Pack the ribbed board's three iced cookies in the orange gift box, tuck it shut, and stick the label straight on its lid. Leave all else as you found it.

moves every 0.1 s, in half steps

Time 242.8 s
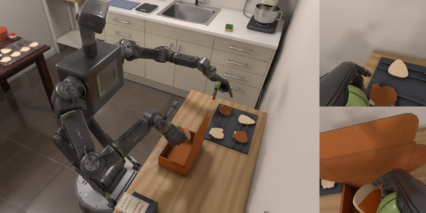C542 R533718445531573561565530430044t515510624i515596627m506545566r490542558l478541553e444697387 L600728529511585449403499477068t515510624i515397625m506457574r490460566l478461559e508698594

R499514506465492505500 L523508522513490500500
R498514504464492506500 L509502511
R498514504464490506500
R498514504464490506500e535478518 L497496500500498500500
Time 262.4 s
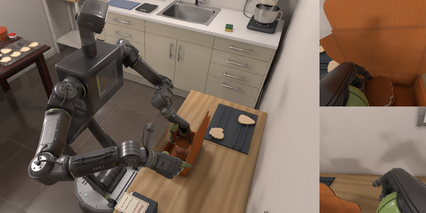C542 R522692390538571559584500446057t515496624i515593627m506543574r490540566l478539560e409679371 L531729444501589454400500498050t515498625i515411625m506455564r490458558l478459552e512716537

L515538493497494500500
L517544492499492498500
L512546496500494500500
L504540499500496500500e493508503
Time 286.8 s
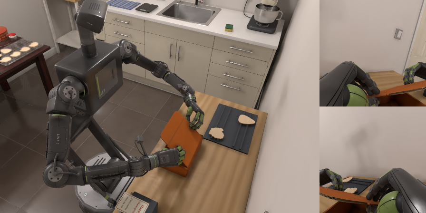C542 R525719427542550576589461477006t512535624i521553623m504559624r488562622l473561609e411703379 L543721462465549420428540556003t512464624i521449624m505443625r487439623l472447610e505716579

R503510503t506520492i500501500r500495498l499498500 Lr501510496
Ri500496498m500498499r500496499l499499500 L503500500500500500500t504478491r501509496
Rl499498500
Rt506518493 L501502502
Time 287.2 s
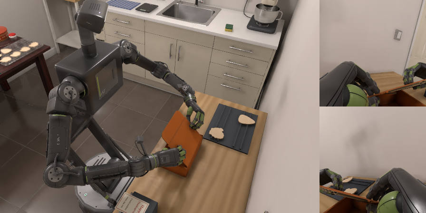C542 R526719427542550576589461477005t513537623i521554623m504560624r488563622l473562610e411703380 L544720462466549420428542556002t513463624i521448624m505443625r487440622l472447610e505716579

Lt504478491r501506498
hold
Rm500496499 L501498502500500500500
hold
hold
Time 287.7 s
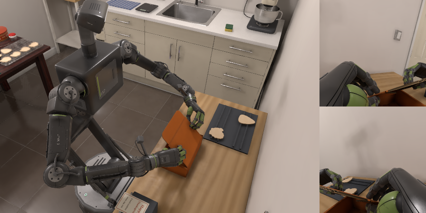C542 R526719427542550576589461476005t513537623i521554623m504560624r488563622l473562610e411703379 L544720462466549420429542556002t513463624i521448624m505443625r488441622l472447610e505716579

L500500503
Lt503485495i500501500m500506498r500503499
Lt501497499m500501499r500501500
Lt500502500i500499500m500499500r500499500l500498500
Lt500503500i500496500m500496500r500497500l500496500
Lt500503500m500496500r500496500l500496500
Li500497500l500497500
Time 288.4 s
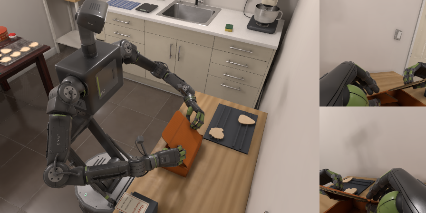C542 R526719427542550576589461477005t513537623i521554623m504560625r488563622l473562610e411703379 L544720462466549420428542556010t512468624i521445624m505441625r488438622l473445610e505716579

Lt501499499
Lr500501500
Lt502497499m500501500
Rt506518493m500496498l497497500
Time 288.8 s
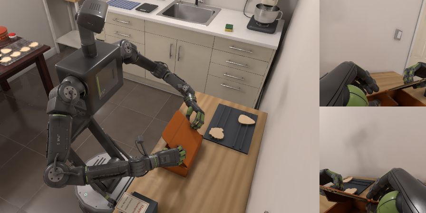C542 R526719427542550576589461476005t514537623i521554623m504560624r488563622l473562610e411703379 L544720462466549420428541556013t512469624i521444624m505440625r487437623l473443610e505716579

hold
Lt502496499
Lt503496499
L496500501497500497500t504498500i500497501m500498501r500499499l500491500
L490512500496502488500i500495501l500492500
R497512505 L486520501494504479500t505501500i500493501m499495500r500497499l500491500
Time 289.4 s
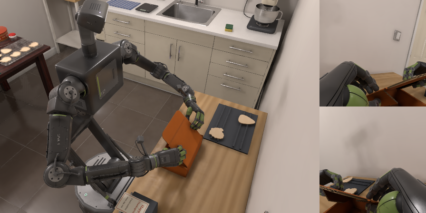C542 R526719427542550576589461477005t514536623i521554623m504560624r488563622l473561610e411703379 L543721462468549419430546555014t514468624i521441625m505438625r487436622l473436610e503718578

Ri500497499l498496499 L486518501492506473500t503502501i500494501m499496500
L492514509492506473500t502505500i500494500m499495499r500496499l500496500
Rt507518493 L504510530493504482500m500497500
L516500549497498487500t500505500i499497500m500497500r500497500l500497500
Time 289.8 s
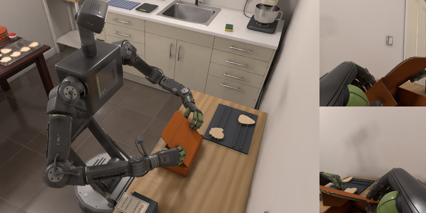C542 R525719427542550576589461477006t514536623i521553623m504560624r488563622l473561610e411703380 L543723465474549417442560554027t517473624i522431625m504430625r487431621l473431610e496725576

Ri499497499 L519474552503490485500t498503501i499499500r500499500
L514454540507484484500
L506448521507482484500t498500500m500501500r500501500e524446552
L501450504506482485500i500501500e533436548
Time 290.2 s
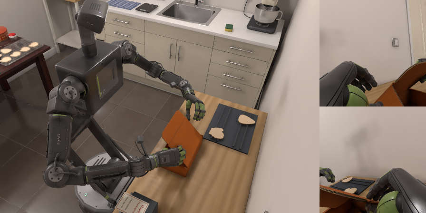C542 R526719427542550576589461477006t514536623i520554623m504560624r488563622l473561610e411703380 L547716473489555417443565551031t515475625i521430625m504429625r487430621l473429610e497718586

L497452500507484487500e537432540
L492460499506488488500m500501500e519464521
L489466496504488489500e495512494
L491472492504488492500e477548472
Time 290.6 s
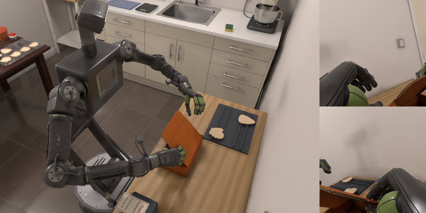C542 R526719427542550576589461477006t514536623i520554623m504560624r488563622l473561610e411703379 L546708472503559419445568548029t515475624i521431625m504431625r487431621l473429610e501711591

L495474494505486491500t500501500e474552464
L487474487507484487500e470562447
L474470474511478481500e465574421
L464472462511474478500e461576400
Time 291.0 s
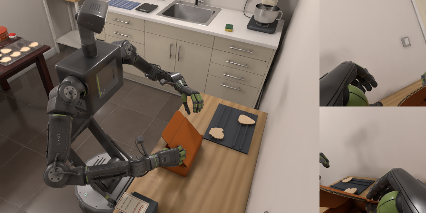C542 R526719427542550576589461477006t514536623i520554623m504560624r488563622l473561610e411703380 L543702469518562424446571545030t515476624i521431625m504431625r487431621l473429610e494725579

L458476454511472476500e457570389
L454482452511472476500e451558385
L453484451511472478500e444544386
L451486449511472478500e451528398
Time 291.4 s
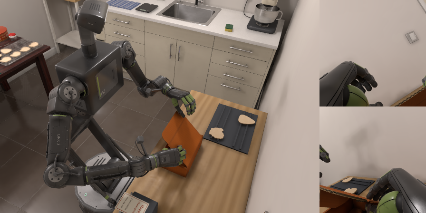C542 R526719427542550576589461477006t514536623i520554623m504560624r488563622l473561610e411703380 L536698460541562434449576540030t515476624i521431625m504431625r487431621l473429610e484738554

L450488448511474478500e469514417
L448494452509480482500e486504442
L449502459506486488500e498498463
Rl497497500 L454510475504492492500e506496488
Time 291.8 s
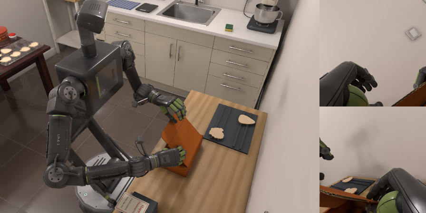C542 R526719427541550576589461477006t514536623i520554623m504560624r488563622l473561610e411704380 L524696448561559448453580537029t515475624i521431625m504431625r487431621l473429610e479739540

L463518492502496496500e508498507
Rt507519493i500498499 L470524504t501501500e499502518
Rl496496499 L475530510500500500500e484508525
Rr500496499 L477532513t501503501
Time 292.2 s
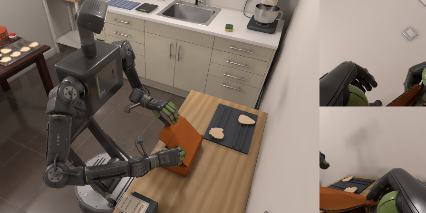C542 R525720427541551576589461477006t513535624i520553623m504559624r488563622l474562610e411703380 L517700447563558449454581536026t514472624i521431625m504431625r487431621l473429610e479740542

Ri501500500 L480534513499500498500t501506501i500499500m500499500r500499500l500499500
Ri500501500m500498499 L483538511t501509501
Ri500498499 L486542508501502502500i501500500m501500500r500500501l500500499
Rl495496500 L492538506504502505500t501516502i500497500m500497500r500497500l500497500
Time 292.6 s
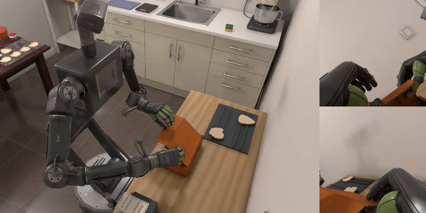C542 R525720427541551576589461477007t513534624i521552622m504559624r488563622l474562610e410704380 L513708449564558449455582536024t515470623i521430625m504430625r487430621l473428609e473742549

L503532503506500508500t501515502i500499500m500499500r500499500l500499500
Rt508522492 L513526494509500511500t501521501i500495500m500495500r500495500l500494500
Rl495497499 L522522490513500516500t500517501i500499500m500499500r500499500l500499500
L530520489515500519500t500519500i500495500m500495500r500495500l500495500
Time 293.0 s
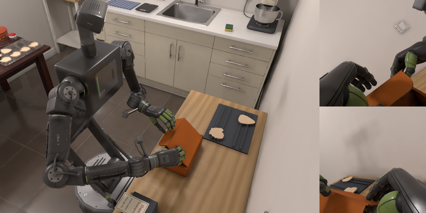C542 R525720427542551576589461477006t513534624i521552622m504559624r488563622l474562610e411704380 L514713448559565452449576541041t516483624i521427626m504427625r487426622l473424609e474741547

L533520486518500522500t499513500i500498500m500498500r500498500l500499500e534488465
Ri500497499m500496499l495496500 L534518485518500522500t499498500l500499500e545482464
L534526485518500522500t499495500m500499500r500501500e553478470
L530530486518500522500t499491500m500498501r500504500l500503500e552476479
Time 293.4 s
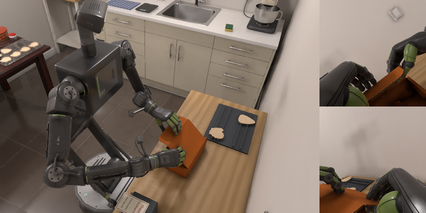C542 R526720427542551575589461476007t514535624i521553623m504561625r488564622l472562610e411704380 L519715446550576459441565548051t515491624i521424625m504426623r487424621l473422609e483738540

Rl497495499 L525532490515500519500t500494500i500503500m500498503r500505500l500505500e542480485
Rt509520492r500494498 L524534491514500517500t500492499i500506499m500497505e532484492
L523536494513500516500t501492499i500507499m500496507r500504500l500505500e527486496
Ri499498499l498493499 L522536495510500515500t500491499i500506499m500495507r500504500l500504500e520488499
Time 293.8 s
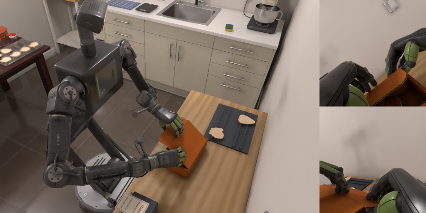C542 R526721427544551574588459476007t512535624i521552622m504562625r487566623l472565610e410705380 L522717444543584466435555553035t515483624i521430625m504436617r487430621l473428609e491734536

Rt511521492 L523536497510500515500t500491499i500505499m500494508r500504500l500504500
Ri500499500r501493498 L520536499t500491499i500505500m500494509r500504500l500504500
Rt512522492 Lt500492499i500504500
Rt513522492 L514534502505500509500t500493499
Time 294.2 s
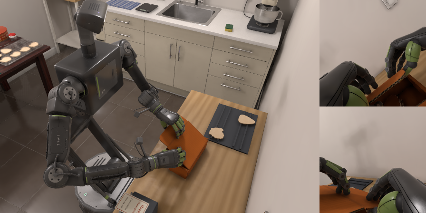C542 R526721427544551574588459476008t511534624i521552622m504562625r487566623l472565610e410705381 L523717443540586468433551554022t515475623i521435624m504441614r487434621l473432609e493732535

Lt501494499i500502499
L512534503t501494499i500503499m500490510
Lt501494499
Rt514522492 Lt500494499i500503499m500491510
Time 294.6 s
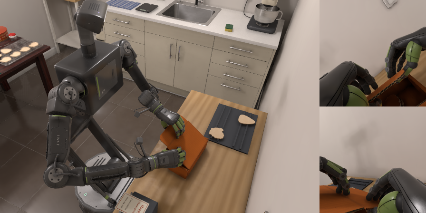C542 R526721427544550574588459476008t511534624i521552623m504562625r487566623l472565610e410705381 L523717443539587469433550555015t516470622i521437624m504442614r487435621l473433609e493732535

Lt500494499
Lt500497499
Lt500499500i500501500m500490510
Rt510516495m500496498r500495499l499495499 Lt500501501
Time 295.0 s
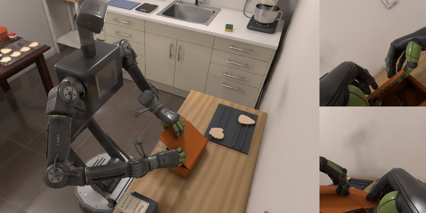C542 R526721427544550574588459476008t511534624i521552623m504562625r487566623l472565610e410705381 L523717443539587469433550555013t516468622i521437624m504443614r487435621l473433609e493732535

Rt503505499i499500500m500499500r500499500l500499500 Lt500502501
R499490506506496508500t500499500i500501500m500501500r500501500l500501500 Li499500500
R498490504500496500500t501499500i500502500m500501500r500501500l500501500 Lt500501500m500489510
R496490501494496492500 Lt500502500
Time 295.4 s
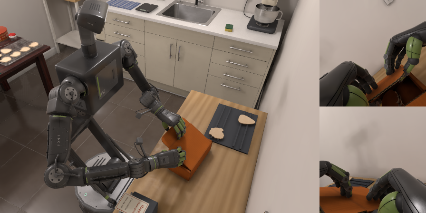C542 R526721427544550575588458477014t506528624i521552623m504563625r487569623l472569610e410707381 L525720443538587470432549555018t516471622i520436624m504440619r487435621l473433609e493732536

R493488501490494485500t505502500i500502500m500501500r500501499l499501500 Lt500497500i500505500m500497506r500502500l499502500
R490488498488494479500t506501500i500503500m500503500r500503499l500502499 Lt500497500r500505500l499505500
R487490487487498477500t507502500m500502500r500501500 Lt500495500i501508499m500501502
R483492475488500482500t507503499i500503500m500503500l500502500 Lt500499500i500505499
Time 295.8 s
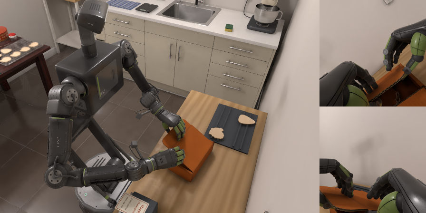C542 R524720425549549572581444484021t509524625i521556623m504565625r487571622l472570610e407715387 L525721443538588470432548555018t516470623i521436625m504438623r487439622l472437609e493733536

R478496464491498489500t506505499l500502500 Lt500502501i500503499
R474500454496498495500t505505498i500506501m500502500l500505500 L501510504500500500500t500504501i500502499m500499501
R471502451499500498500t505505499i500508502r500500499l500502499 L495516507498500494500t500504500m500498502
R472502456499500498500t501499500i500508502m500501500l500500499e476496499 L490518510493500488500t500503500i500501500m500497502
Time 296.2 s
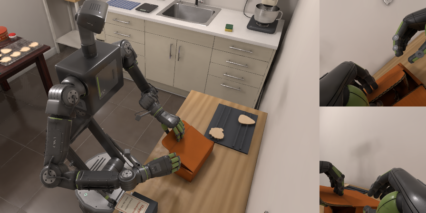C542 R518720416551549570578438486021t516529623i521562624m504567625r487570622l472574610e401717389 L524722443540587470433550555022t516474624i521437625m504438623r487440622l472438609e492733537

R478500464t499497501i500506502r500500499l501498500e483496498 L490520510492500486500
R486500476499500498500l500498500e490498500 L489518509494500487500t499502500i500501500
R492500491r500499500e496500501 L492510506497502493500i500501500
Rl500499500e497500500 Lt500501501
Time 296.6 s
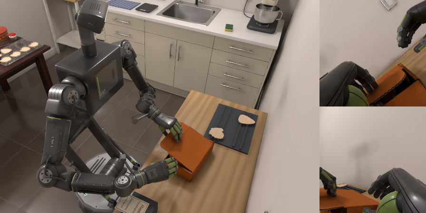C542 R515720409552549570577437487027t515526624i521568626m504568625r487569622l472571609e398717389 L523726444547581465438559552027t515477624i521435626m504436625r487440622l472438609e488736543

L500500503
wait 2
Ri500501500
Lm500499501
R501498504
Lt500500499i500501499
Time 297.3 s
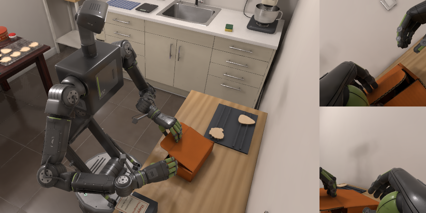C542 R515720410552549570577437487028t515526624i521568626m504568625r487569622l473571609e399717389 L522726444547581465438559552029t515479625i521435626m504436625r487440622l472438609e488736543

hold
hold
Lt500499500m500499500
L501496502499498498500t500495500i500502500
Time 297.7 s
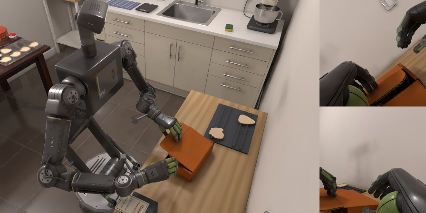C542 R515720410552549570577437487028t515526624i521569626m504568625r487569622l473571609e399717389 L522726444547581465438559552029t515479624i521435625m504436625r487440622l472438609e488736543

L503486500491496495500t501492500i500503500m500501500r500501500
L503476497485494491500t501490498i500505499
L508470494486494488500t501489497i500507498m500502499r500503499
L512468493487496487500t501489497i500509497m500503499r501505498
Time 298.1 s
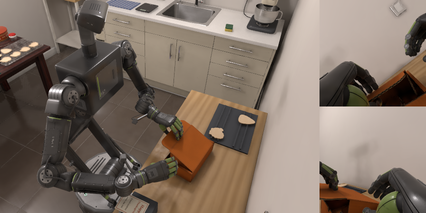C542 R515720410552549570577437487028t515526624i521569626m504568625r487569622l473571609e399717389 L524720443554574460441568544014t516468622i521439624m504437624r487441621l472438609e486737542

L512470493489500486500t500490498i500508498m500503499r501505498
L512474493490500488500i499507498r500501500
L513480494491500489500t500493498i499508498m500505499l500504500
L512480496492500491500t500493498i499508498m500505499l500505500
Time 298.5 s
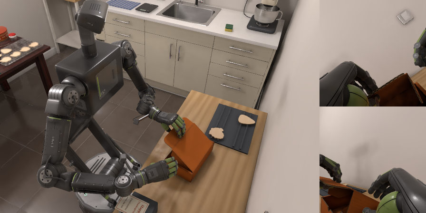C542 R515720410552549570577437487028t515526624i521569626m504568625r487569622l473571609e399717389 L528715440561565455447576539003t516461621i520445623m504442623r488443621l472440609e487736541

L512480496495500491500i500508498m500505500r500501500l500505500
L511482494495500494500t500492498i500508498m500503500r500501500
L511486494495500494500t500491497i500509497m500503500l500503500
L507490497496500495500t501490497i500510497m500504499r500501500l500503500e510494497
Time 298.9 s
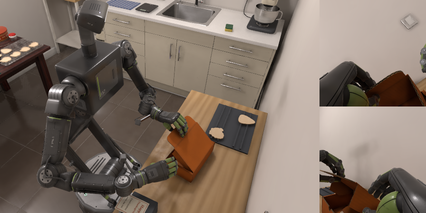C542 R515720410552549570577437487028t515526624i521569626m504568625r487569622l473571609e399717389 L530711439564561453451579536000t516461621i521446624m504445623r488444621l472444609e488736540

L504494499m500504499
Li499511496m500504499l500502500
Lt500490497i499510496m500504499l500502500
Lt500488496i499511496m500504499r500501500
hold
Lt501487496i499511496m501505498l500502500
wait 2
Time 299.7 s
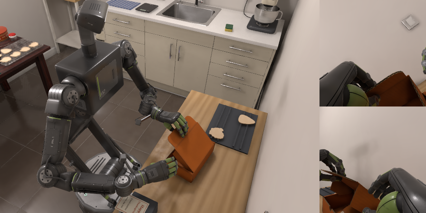C542 R515720410552549570577437487028t515526624i521569626m504568625r487569622l473571609e399717389 L530711438564560453451580535000t516461623i522448625m505447624r488446621l472449610e490735540

Lt500486494i498512495m500506497r500501500l501502500
hold
R500498503t500492500i500508500m500509500r500508500l500508500 L497498503
R502500506501500502500 L489498509500496500500
R505500509503502503500 L480498513500492500500
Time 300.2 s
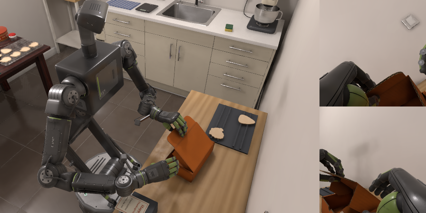C542 R516721410552549570577438486041t515519624i521576626m504576625r487576622l473578609e399717389 L529711439565560454451580535000t515462623i520448625m504448624r488447621l472450610e489735540

R508500514504502505500 L474498513500490500500
R511500517505502506500 L473498514500492500500
R515502519505502509500 L473498514500492500500
R515502519505502509500 L476498514500490500500
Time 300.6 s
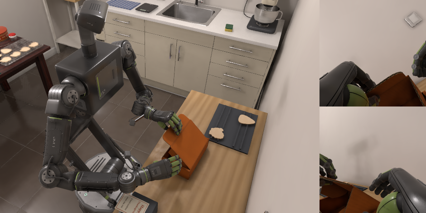C542 R519721413550549571581443483044t515518624i521576626m504577625r487577622l473579609e401716388 L524711442568560458448580531000t515462623i520448625m504448624r488447621l472451610e483738539

R514502517506502508500 L477496513500492500500
R513502516505502506500 L479498512500494500500
R510500512502502506500 L488498507
R506498511501502504500 Lt501486495m500507497r500501500l499501499
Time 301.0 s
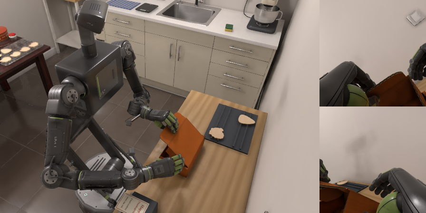C542 R521722416548549572583448480044t515518624i521576626m504577625r487577622l473579609e403715387 L520711444570560461447580529000t515462623i520448625m504448624r488447621l472451610e479739538

hold
hold
R504498515i500499500m500499500r500499500l500499500
R510500525t500501500m501500500r500498500l500497500
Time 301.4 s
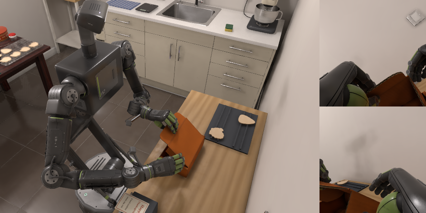C542 R522722418548549572583448480043t515518624i521576626m504576625r487576622l473579609e404714387 L520711443570560461447580530000t515462623i520449625m503448624r488448621l471451609e479739538

R514498530t501506500i500497500m500499500
R512498531t500504500i500495500m500495500r500496500l500496500
R510496525t500504500i500497500m500498500
R509494521t501506499i500496499m500498499r500495500l500495500e512494496
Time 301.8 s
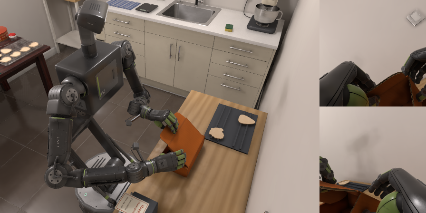C542 R525722423549549572583448479035t514522624i521572626m504573625r487572622l473574609e407714387 L521711444570560461447580530000t515462623i520449625m503448624r488448621l471451609e479739538

R508494517t501505499e511492494
R506494513501502502500t501505499i500497499m500498500r500496500l500496500
R506492511504502502500t501504500i500498500r500497500 Lt501485495m501507496r500501500l501500500
R505492509504502502500t501505499i500498500m500498500l500498500
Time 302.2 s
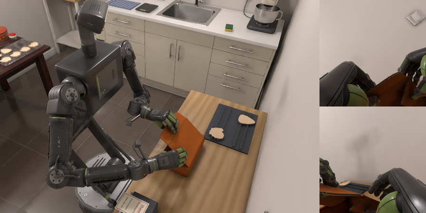C542 R527721425549549573583450478028t514527623i521568625m504572625r487567622l473570609e409713385 L521711444570560461447580530000t515462623i520449625m503449624r488448621l471451609e479739538

R503492507504502505500t501506499i500497500m500497500r500498500l500498500
R502492506502500506500t502507499i500496500m500497500r500498500l500498500
R501492504503500507500t502508499i500496500m500497500r500498500l500498500
R498494504503500507500t502508498i500495499m500497499r500497500l500497500
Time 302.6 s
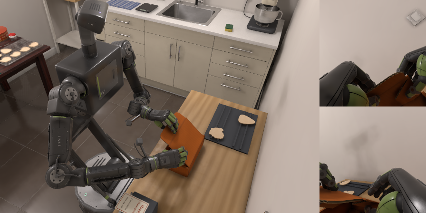C542 R527720426546549574586455476019t514532623i521564625m504568625r487565622l473567609e410709383 L521711444570560461447580530000t515462623i520449625m503449624r488448621l472451609e479739538

R495494504503500507500t502508498i500496499m500497499r500498500
R494494502503500507500t502510498i500495499m500496500r500497500l500497500
R494494502t502508498m500497500
Rt502502500i500500501l500497500
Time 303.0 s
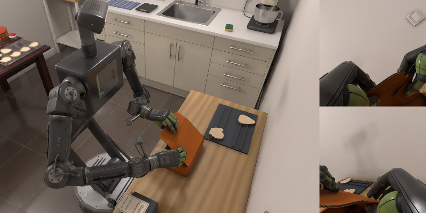C542 R526720426544550575588458475010t514536622i521559624m504564624r487565622l473564609e410706381 L520711444570560461448580530000t515462623i520449625m503448624r488448621l472451609e479739538

Rt502504499i500500501m500499500
Rt502506499i500499500m500499500r501496499l500499500 Li500511496m501508495l501501500
Rt503509497i500497498m500498499l500499500
Rt503511496i500496498
Rt503512496i500497499m500498500r500496499l500498500
Rt503513495
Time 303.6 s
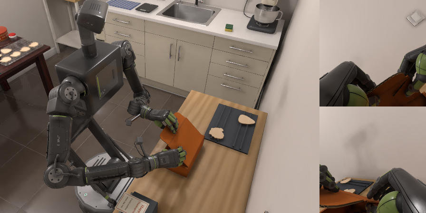C542 R526720426544550575588458476007t514536622i521556623m504562623r488564622l473564610e410706381 L520711444570560461448580530000t515462623i520449625m503449624r488448621l472452609e479739538

Rt503515495i500496499m500497500
Rm500497499l500497499
Rt503515495m500497499 Lt500489497i500509497m501506497l499500500
Rt504516494i500497499m500496499 Lt500496499i500503499m501502499l499500500
Rl500498500 Lt500501500i500499500m500499500r500499500l500499500
